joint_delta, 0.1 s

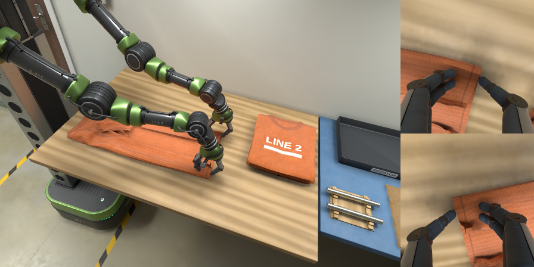R joints -11 46 41 -11 -53 -162, 763 -110 26, -8 -1 -100, -99 7 8, 42, tips 0 -30 146, 12 29 147, -12 29 147. L joints -12 45 44 -13 -55 -158, 756 103 26, -8 1 -100, 99 11 -8, 41, tips 0 30 146, 12 -29 146, -12 -29 147. Torso joints 600. Base. Camera 861 -691 843, -16 67 -72, 96 29 6

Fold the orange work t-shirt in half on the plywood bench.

R502507478503515497499t500500500i500500500m500500500 L500505482499513503499t500500500i500501500m500500500 B500500500
